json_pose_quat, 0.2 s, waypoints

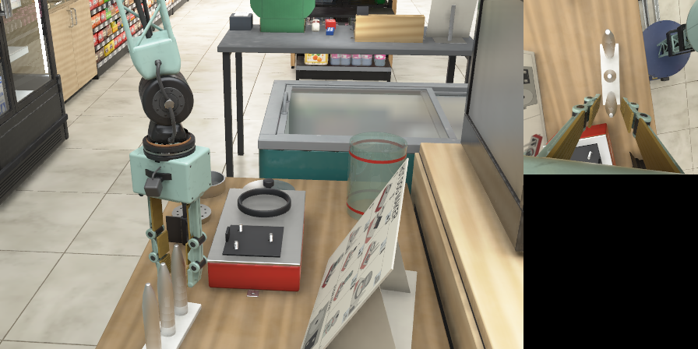R 186 -522 111, -1 0 -100, 34 94 -1, 52. Camera -834 -767 774, 91 8 -41, 8 -100 -1
{"arm": {"position": [0.186, -0.522, 0.111], "rotation": [0.002, -0.173, -0.985, 0.003], "gripper": 0.052}}

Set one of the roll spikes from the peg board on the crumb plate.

{"arm": {"gripper": 0.012}}
